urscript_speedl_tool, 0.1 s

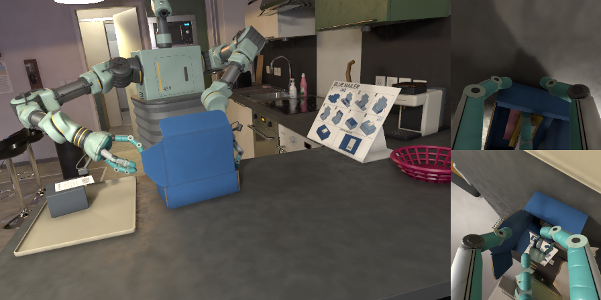R -301 296 902, 86 51 -5, -2 13 99, 55, tips 0 -35 147, 31 18 147, -31 18 146. L -27 395 1078, 10 100 1, 94 -9 -33, 55, tips 0 36 147, 31 -18 146, -31 -18 147. Base. Camera 451, -3 30 95, 100 9 0

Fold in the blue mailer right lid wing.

speedl(in_tool([0.053, -0.130, 0.090, -0.01, -0.24, -0.07]), a=5) # right
rq_move(157) # right
set_thumb([0.000, 0.000, 0.000]) # right
set_index([0.000, 0.000, 0.000]) # right
set_middle([0.000, 0.000, 0.000]) # right
speedl(in_tool([-0.022, -0.030, 0.069, 0.00, 0.00, 0.00]), a=5) # left
rq_move(155) # left
set_thumb([0.000, 0.000, 0.000]) # left
set_index([0.000, 0.000, 0.000]) # left
set_middle([0.000, 0.000, 0.000]) # left
set_base([0.000, 0.000, 0.00])
